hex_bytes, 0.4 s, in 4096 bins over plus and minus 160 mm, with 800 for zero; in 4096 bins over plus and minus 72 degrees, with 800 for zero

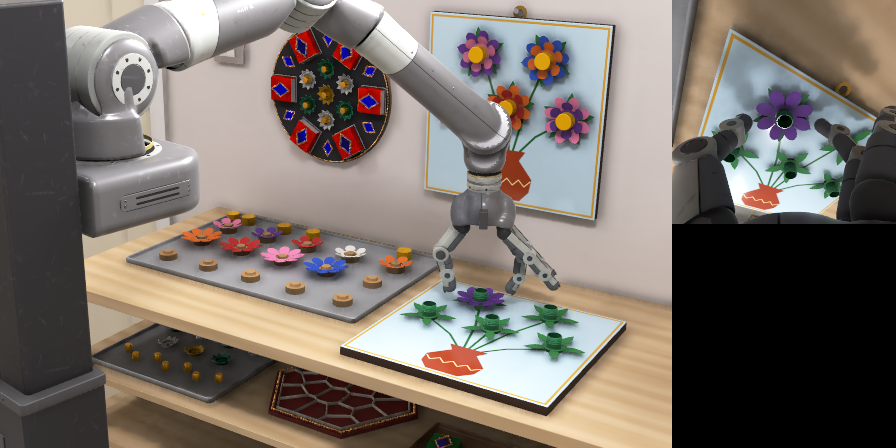R 264 669 1649, 2 100 0, 99 -2 -13, 86, tips 0 -56 176, 30 122 159, 0 53 178, -30 124 157. Base. Camera 1527, 0 32 95, 100 -1 0

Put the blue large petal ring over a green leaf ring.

8D561C6477F97FF7D66E8800800800800800800800800800800800800800800800
